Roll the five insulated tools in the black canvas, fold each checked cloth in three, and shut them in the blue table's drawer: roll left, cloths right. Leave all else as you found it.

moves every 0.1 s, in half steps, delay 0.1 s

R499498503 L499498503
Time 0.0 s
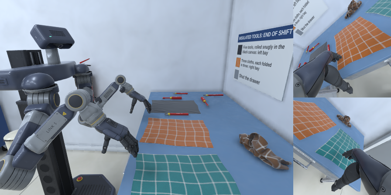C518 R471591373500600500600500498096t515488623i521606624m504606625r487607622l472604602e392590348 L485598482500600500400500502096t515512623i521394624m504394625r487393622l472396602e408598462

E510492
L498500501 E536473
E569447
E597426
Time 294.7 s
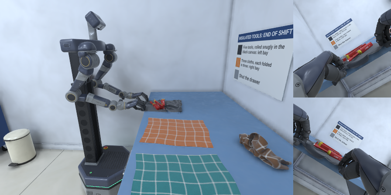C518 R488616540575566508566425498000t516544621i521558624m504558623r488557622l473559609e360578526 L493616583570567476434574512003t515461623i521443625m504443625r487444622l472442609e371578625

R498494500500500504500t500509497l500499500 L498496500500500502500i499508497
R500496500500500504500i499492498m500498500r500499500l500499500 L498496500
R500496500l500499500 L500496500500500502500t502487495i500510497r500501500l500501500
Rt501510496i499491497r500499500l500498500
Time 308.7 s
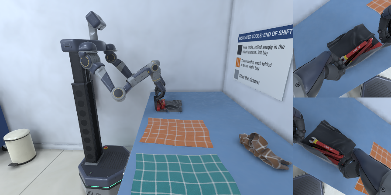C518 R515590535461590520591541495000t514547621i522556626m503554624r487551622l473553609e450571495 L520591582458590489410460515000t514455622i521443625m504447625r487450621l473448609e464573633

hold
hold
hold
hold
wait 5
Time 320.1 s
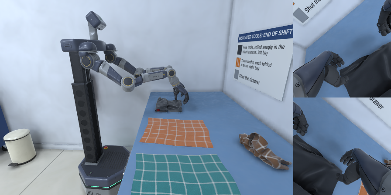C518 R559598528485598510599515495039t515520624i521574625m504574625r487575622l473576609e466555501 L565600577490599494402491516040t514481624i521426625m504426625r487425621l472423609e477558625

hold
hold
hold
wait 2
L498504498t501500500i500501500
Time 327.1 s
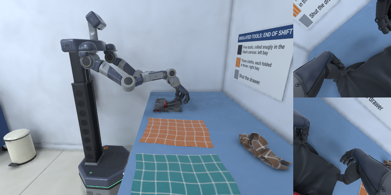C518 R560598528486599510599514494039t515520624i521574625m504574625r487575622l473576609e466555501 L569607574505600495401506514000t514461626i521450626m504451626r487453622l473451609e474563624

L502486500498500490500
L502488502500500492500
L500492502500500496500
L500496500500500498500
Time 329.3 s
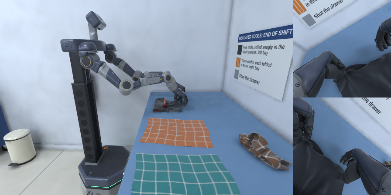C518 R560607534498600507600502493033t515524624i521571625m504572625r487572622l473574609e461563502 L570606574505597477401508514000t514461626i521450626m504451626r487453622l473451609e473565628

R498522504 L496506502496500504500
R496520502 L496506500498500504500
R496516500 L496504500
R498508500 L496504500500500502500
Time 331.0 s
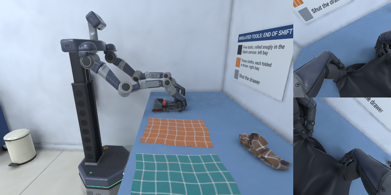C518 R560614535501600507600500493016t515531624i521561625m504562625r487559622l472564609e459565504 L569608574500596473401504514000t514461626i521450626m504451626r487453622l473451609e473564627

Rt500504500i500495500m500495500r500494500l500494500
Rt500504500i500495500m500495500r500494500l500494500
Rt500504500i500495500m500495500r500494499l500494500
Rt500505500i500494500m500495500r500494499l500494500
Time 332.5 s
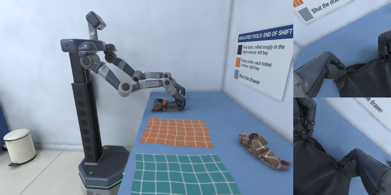C518 R560614535501600507600500493000t515540625i523551626m504549625r487547621l472549610e459565504 L569608574500596473401504514000t514461626i521450626m504451626r487453622l473451609e473564627

hold
hold
hold
hold
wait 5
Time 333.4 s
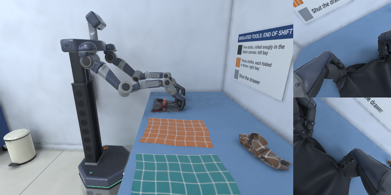C518 R560614535501600507600500493000t515540625i523551626m504549625r487547621l472549610e459565504 L569608574500596473401504514000t514461626i521450626m504451626r487453622l473451609e473564627

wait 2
R498496500
R500492498502500500500 L498496500
R502486498504500498500 L498492500502500500500
R502482496504500496500 L498490500504500500500
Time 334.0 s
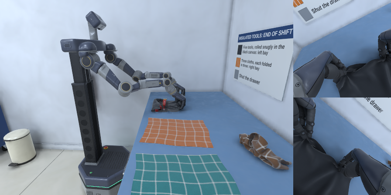C518 R560613535500600508600500493000t515540625i523551626m504549625r487547621l472549610e460565504 L569608574500596473401504514000t514461626i521450626m504451626r487453622l473451609e473564627

R504478496506500496500 L496488500506500500500
R506474496508500498500 L496486500506500498500
R506472496508500498500 L498486500506500498500
R506474494508500496500e506490490 L498488500506500500500
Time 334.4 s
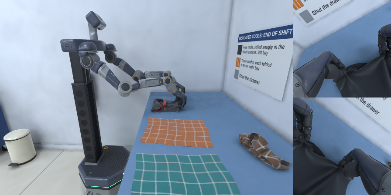C518 R562608534503599513600498493000t515540625i523551626m504549625r487547621l472549610e460564502 L569605574501597477401504514000t514461626i521450626m504451626r487453622l473451609e474564627

R504476496506500496500 L498488500504500500500
R504480496506500498500 L496490500504500500500
R502484498 L496492500
R500488498502500500500 L498494500502500498500
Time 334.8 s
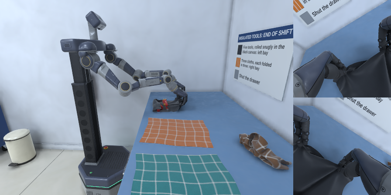C518 R563604534504598518600497493000t515540625i523551626m504549625r487547621l472549610e460563500 L569603575500598480401503514000t514461626i521450626m504451626r487453622l473451609e474563627

R500494500502500498500
hold
hold
hold
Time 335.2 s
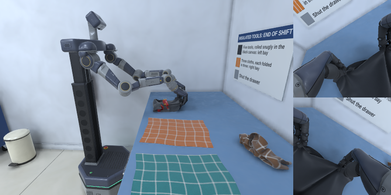C518 R563603534505598519600496493000t515540625i523551626m504549625r487547621l472549610e460563500 L569603575501598481401504514000t514461626i521450626m504451626r487453622l473451609e474563627

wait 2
R502498498t502520493i497489496m500495498 L502498500t503477492i499513495m500507497
R508500498t502523491i497488495m500494497 L508500500t503475490i499514494m500508496
R514500498500500496500i498487495 L514500498500500496500t503474490
R520502496 L520500498
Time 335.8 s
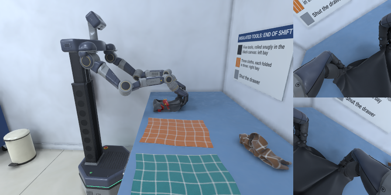C518 R565603533505598519600496493000t514540625i521551626m504549625r487547621l472549610e461562501 L571603575501598481401504514000t514457625i523455624m503451626r487453622l473451609e475562627

R522500496498500494500t503524490 L522500498500500494500i496508496
R524498496498500492500i497487495m501494497 L522500498500500492500
R520500496500500492500 L518500500500500492500t503479491
R516500498500500492500 L516498498498500494500
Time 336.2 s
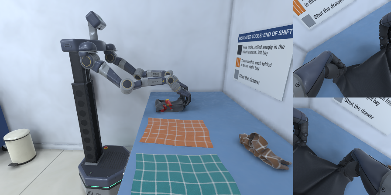C518 R570604532510598518599492493000t515540625i523550626m504549625r487547621l472549610e463560502 L576604574506598481401509514000t514456624i523452625m502451626r487453622l473451609e477559624

R510498498500500494500 L510498498498500494500
R506498498500500494500 L506498500500500492500
R502496500 L500496502
R496494500 L494494502i497512495
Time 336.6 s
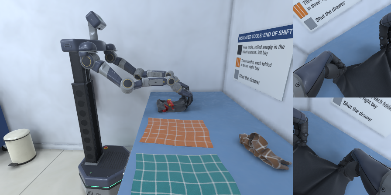C518 R573604532514597518599487493000t515540625i522550626m504549625r487547621l472549610e464559503 L579604574510597480402513514000t514455624i523452625m502451626r487453622l473451609e477559623

R490484500 L490486502
R484478500 L486478502500500502500
R482470502500500502500 L482470500
R480468502 L478468502500500502500i496509496
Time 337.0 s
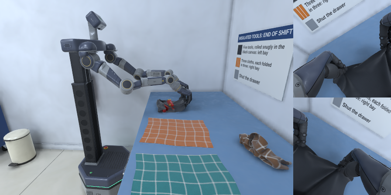C518 R571600532514597518599487493000t515540625i522550626m504549625r487547621l472549610e463560502 L577600574510597480402513514000t514455624i524454624m502451626r487453622l473451609e477560625

R478466502500500502500 L476466502
R476468502 L474466502500500502500
R478468502500500502500 L476470502500500504500
R478472502 L478472502e502496512
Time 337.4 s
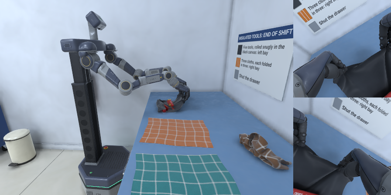C518 R567593533513598518599488493000t515540625i522550626m504549625r487547621l472549610e461562500 L573593575509598480402512514000t514455624i524454624m502451626r487453622l473451609e475561628

R480474502500500502500 L478474502500500502500
R478476502 L476476502
R478476502500500502500e500496488 L474478500500500502500
R476478502 L474480502
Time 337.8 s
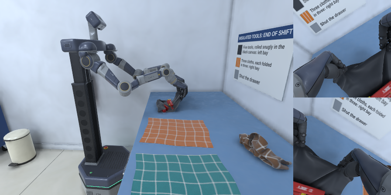C518 R563588533512598518599490493000t515540625i522550626m504549625r487547621l472549610e460563498 L568588575507598480402510514000t514455624i524454624m502451626r487453622l473451609e474562630

R476478502500500502500 L474480502
R474480502 L474480502502500502500
R474480502502500502500 L474480504
R474482502 L472482504500500502500
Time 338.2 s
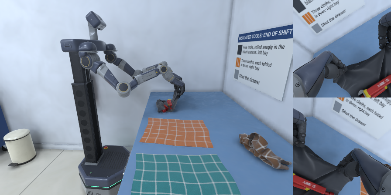C518 R557584534510598518599491493000t515540625i522550626m504549625r487547621l472549610e458563496 L563584576506598481401509514000t514455624i524454624m502451626r487453622l473451609e473564632

R474482502500500502500 L472482502
R472482502 L472484502500502504500
R472484502500500504500 L472484502
R472486504 L472486502500500502500
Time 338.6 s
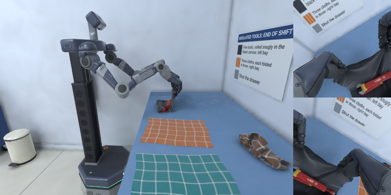C518 R552580534509598518599492492000t515540625i522550626m504549625r487547621l472549610e457565495 L557581576504598480401507514000t514455624i524454624m502451626r487453622l473451609e471565634

R472486504500500504500 L472486502500500504500
R472488502500500504500 L470488502
R472488502500500504500 L470488502500500504500
R470488502500500504500 L470488504502500506500
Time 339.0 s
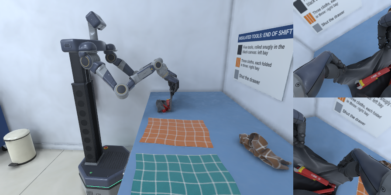C518 R546578535506598518600495492000t515540625i522550626m504549625r487547621l472549610e456566494 L551578577502598480401505514000t514455624i524454624m502451626r487453622l473451609e470566635

R470488502500500504500 L470488504e500496508
R470490502502498504500 L470490502500500504500
R472490504502498504500 L472492502500500504500
R476492502500500504500 L476494502
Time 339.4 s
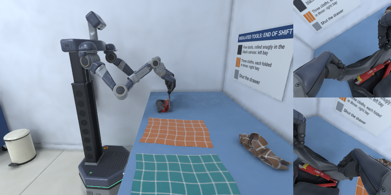C518 R540576536503598519600498493000t515540625i522550626m504549625r487547621l472549610e454567493 L544576578499598481401502514000t514455624i524454624m502451626r487453622l473451609e469567636

R482494500 L482496502500500502500
R486496500500500502500 L488496500
L494496500500500502500
hold
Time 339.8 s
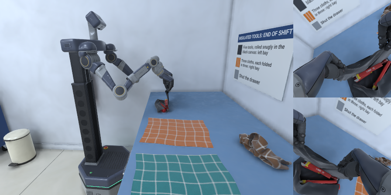C518 R537575536502598519600500493000t515540625i522550626m504549625r487547621l472549610e453568493 L541575578498598481401501514000t514455624i524454624m502451626r487453622l473451609e468568637

hold
hold
hold
hold
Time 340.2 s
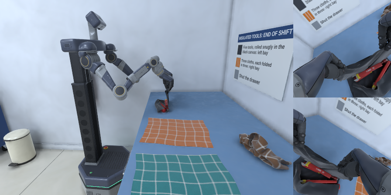C518 R537575536502598519600500493000t515540625i522550626m504549625r487547621l472549610e453568493 L541575578497598481401500514000t514455624i524454624m502451626r487453622l473451609e468568637

hold
hold
hold
hold
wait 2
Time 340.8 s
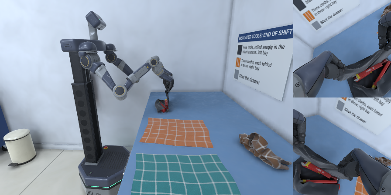C518 R537575536502598519600500493000t515540625i522550626m504549625r487547621l472549610e453568493 L541575578497598481401500514000t514455624i524454624m502451626r487453622l473451609e468568637

R496498500 L496498502
R496496502 L494496502
R494492502 L494494502
R492490500 L492492502
R490488500 L490490502
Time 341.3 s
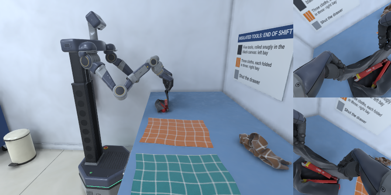C518 R536574536502598519600500493000t515540625i522550626m504549625r487547621l472549610e453568493 L541574578497598481401500514000t514455624i524454624m502451626r487453622l473451609e468568637

R488486500 L488490502
R488486500 L488490502
R488486500 L488490502
R488488502 L488488502
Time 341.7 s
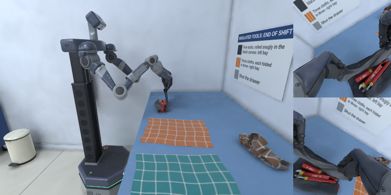C518 R534572536502598519600500493000t515540625i522550626m504549625r487547621l472549610e453568493 L539573579497598481401500514000t514455624i524454624m502451626r487453622l473451609e468568637

R488488502 L488488502
R488488502 L488490500
R486488502 L488490500
R486488500e504494492 L486490502
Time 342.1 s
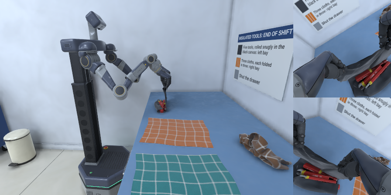C518 R532570537502598519600500493000t515540625i522550626m504549625r487547621l472549610e453567493 L537570579498598481401500514000t514455624i524454624m502451626r487453622l473451609e468568638

R486488500 L486490502
R486488502 L486488502
R486490502 L486488502
R488490502 L488490502
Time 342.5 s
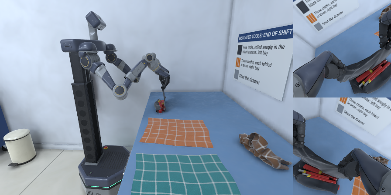C518 R529567537502598519600500493000t515540625i522550626m504549625r487547621l472549610e454567492 L534568579497598481401500514000t514455624i524454624m502451626r487453622l473451609e468568638

R490492502 L490492500
R492494502 L492494500
R494496500 L494496500
R496496500
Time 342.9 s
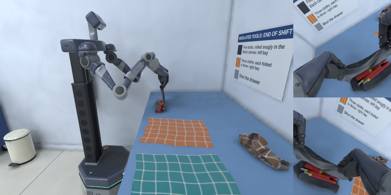C518 R528566537502598519600500493000t515540625i522550626m504549625r487547621l472549610e454567492 L532567580497598481401500514000t514455624i524454624m502451626r487453622l473451609e468568638

L496498500
hold
hold
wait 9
Le496506486
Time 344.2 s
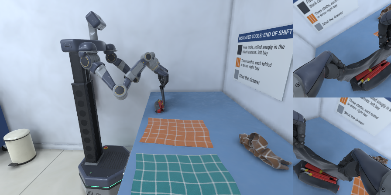C518 R527566537502598519600500493000t515540625i522550626m504549625r487547621l472549610e454567492 L532567580497598481401500514000t514455624i524454624m502451626r487453622l473451609e468568638

Le494514474
R496498498 L496500500e494514474
R492498500 L492498502
R486498500500500498500 L486498502500500498500
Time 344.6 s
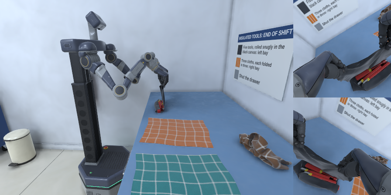C518 R527566537502598519600500493000t515540625i522550626m504549625r487547621l472549610e454567492 L532567580497598481401500514000t514455624i524454624m502451626r487453622l473451609e467570634

R478498500 L480498504500500496500
R472498500500500496500 L472500504500500496500
R466500502500500496500 L466502504500500496500
R460502502498500496500 L462502504500500494500
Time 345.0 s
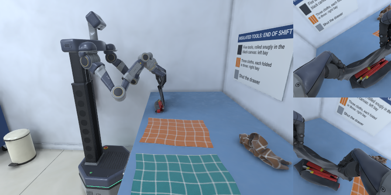C518 R523566537504598519600497493000t515540625i522550626m504549625r487547621l472549610e451569491 L527567580500598481401503514000t514455624i524454624m502451626r487453622l473451609e464572634

R458502502498500494500 L460502504500500494500
R458504502500500492500 L458506504500500494500
R456510503500500492500 L456510505500500492500
R454516505498500492500 L456514505500500492500
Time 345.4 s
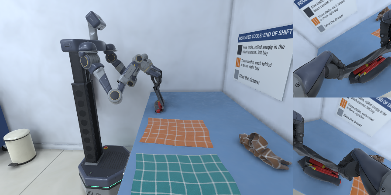C518 R514568538509598518599492492000t515540625i522550626m504549625r487547621l472549610e445574492 L519568581505598480401508514000t514455624i524454624m502451626r487453622l473451609e458578635

R454518505498500492500 L456518505498500492500
R456520505500498492500 L456520505498502490500
R458522504500498490500e438532511 L458522504500502490500
R460524504498500490500 L460524502500500490500
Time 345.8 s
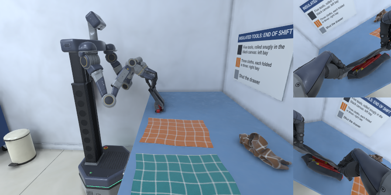C518 R505572539515597518599486493000t515540625i522550626m504549625r487547621l472549610e434582494 L510573582512597479402515514000t514455624i524454624m502451626r487453622l473451609e445585634

R460528504498500490500 L462526502500500490500
R462530504498500490500 L464528504500500490500
R464530504500500490500 L464528504498500490500
R466532504500500490500 L466530504498500490500
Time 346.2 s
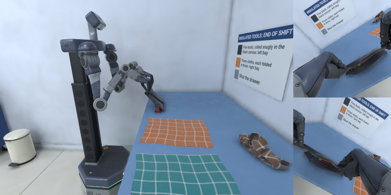C518 R497578540523596516597478493000t515540625i522550626m504549625r487547621l472549610e416590501 L503579583519596479404523514000t514455624i524454624m502451626r487453622l473451609e426591630

R468534504498500490500 L468534502500500490500
R470534504498500490500 L470536502500500490500
R470538504500500490500 L474538502498500488500
R472542502500500488500 L476540502498500488500e389460443
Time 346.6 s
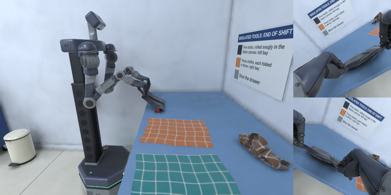C518 R491586541530594516595470494000t515540625i522550626m504549625r487547621l472549610e390591525 L496586584526594478406530514000t514455624i524454624m502451626r487453622l473451609e400591618

R474542502498502488500e411454551 L476540502500500490500
R478540502498502490500e430464517 L480540502500498490500
R482538500498500490500 L482540500498500490500
R486538500498500490500 L486538502498500490500
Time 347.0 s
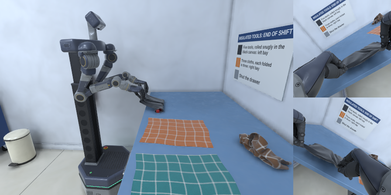C518 R487595541538591515592462493000t515540625i522550626m504549625r487547621l472549610e370581538 L492595584534591477408537513000t514455624i524454624m502451626r487453622l473451609e379582609

R488538502500500490500 L488536502500500488500
R488536502500500490500 L490536502500500488500
R490532500498500490500 L492534500498500490500
R494530500498500490500 L494530500498500490500
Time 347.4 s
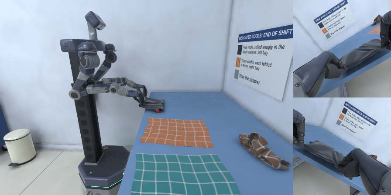C518 R484603541545588514589455494000t515540625i522550626m504549625r487547621l472549610e362576537 L490603585541588476412545513000t514455624i524454624m502451626r487453622l473451609e370577611

R498528500500500490500 L496526500500500492500
R498524500500500492500 L498524500500498492500
R498518500498500494500 L500518500500498492500
R498514500500500496500 L500514500500500494500
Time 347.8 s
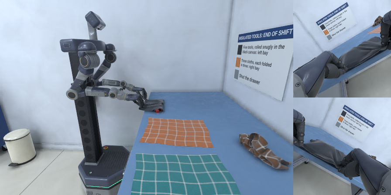C518 R484609541551585514586449494000t515540625i522550626m504549625r487547621l472549610e358575534 L490609584547585476415551512000t514455624i524454624m502451626r487453622l473451609e368576615

R500510500500500496500 L498510500
R500504500 L500504500500500498500
hold
hold
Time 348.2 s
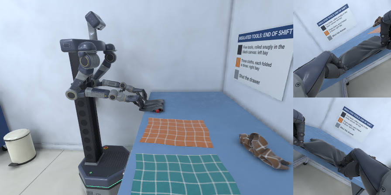C518 R484610541553584513585447495000t515540625i522550626m504549625r487547621l472549610e358575532 L490611585549584476416553513000t514455624i524454624m502451626r487453622l473451609e368576618

hold
hold
R500500500
L498500500
R500500500
R500500500
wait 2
R500502500500500498500 L500502500
R500506500 L500506500
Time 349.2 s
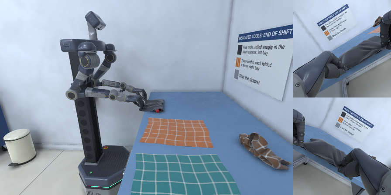C518 R485611541553584513585447494000t515540625i522550626m504549625r487547621l472549610e358576532 L490611585549584476416553513000t514455624i524454624m502451626r487453622l473451609e368576618

R500512500500500498500 L498512500498500498500
R500516500 L498516500498500496500
R498518500500500496500 L498518500500500496500
R498518500 L500518500500500496500t503481492
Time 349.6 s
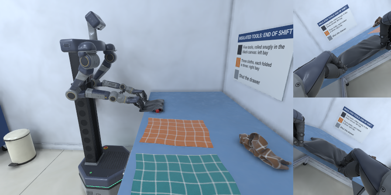C518 R485613541554583513584446494000t515540625i522550626m504549625r487547621l472549610e359576531 L490614585551583475417555512000t514455624i524454624m502451626r487453622l473451609e368576620

R498518500500500498500t502518493i498492496m500497498r500503501l500502500 L498518500t503487495i496506498m502504497r500498500l499498500
R498516500500500498500t501508497i499499499m500501499r500505501l500504500 L496516500t502496498i497500499m502501498r500496500l500496500
R494514500t501495499i499507499m500510500r500513501l500510500 L494512500t501510500i498489501m501491499r500491500l499488501
R490512500t501498499i499503499m500505500r500506500l500506500 L492510500t501505501i500496501m501498499r500496500l500496500
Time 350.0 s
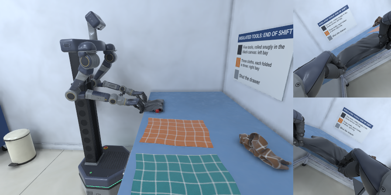C518 R485617541556582513583444495000t515541625i522553626m504551625r487551622l472552610e359577529 L490617585552582475418556512000t513456624i522451625m503448626r487450621l472448609e369577623

R488510502t501490500i499510499m500511500r501507499l500510500 L488510502t502512500i500489500m501491499r500493500l500492500
R488508502t500495500i500505500m500505500r500504499l500505500 L486510502t501504500i500496500m500497500l501497500
R488508502t500492500i500508500m500507500r500508500l500508500 L486508500t500509500i499490500m500491500r500492500l500492500
R486508502500500502500i500504500 L488508500t500503500i499496500m500497500r500495500l500496500
